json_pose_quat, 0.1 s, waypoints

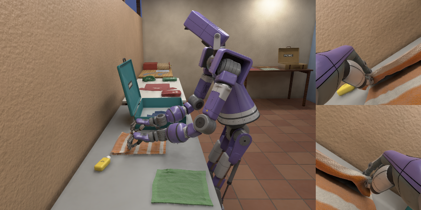R 597 -123 45, 64 0 -77, 77 0 64, 0, tips 15 47 121, 28 53 125, 4 57 125, -13 50 122. L 586 109 45, 65 0 -76, -76 0 -65, 0, tips 14 -41 125, 21 -51 126, 2 -49 125, -12 -47 121. Base. Camera 378 1394 683, 2 -96 -28, -100 -2 -2
{"right": {"position": [0.597, -0.123, 0.045], "rotation": [0.243, 0.666, 0.663, 0.242], "gripper": 0.000, "thumb": [0.015, 0.047, 0.121], "index": [0.028, 0.053, 0.125], "middle": [0.004, 0.057, 0.125], "ring": [-0.013, 0.050, 0.122]}, "left": {"position": [0.586, 0.109, 0.045], "rotation": [0.243, -0.663, 0.665, -0.243], "gripper": 0.000, "thumb": [0.014, -0.041, 0.125], "index": [0.021, -0.051, 0.126], "middle": [0.002, -0.049, 0.125], "ring": [-0.012, -0.047, 0.121]}, "base": [0.000, 0.000, 0.000]}

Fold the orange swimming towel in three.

{"right": {"position": [0.592, -0.124, 0.040], "rotation": [0.248, 0.664, 0.661, 0.247], "thumb": [0.019, 0.071, 0.108], "index": [0.020, 0.037, 0.117], "middle": [0.005, 0.046, 0.120]}, "left": {"position": [0.584, 0.109, 0.039], "thumb": [0.019, -0.077, 0.105], "index": [0.018, -0.028, 0.114], "middle": [0.005, -0.039, 0.120], "ring": [-0.012, -0.047, 0.122]}}
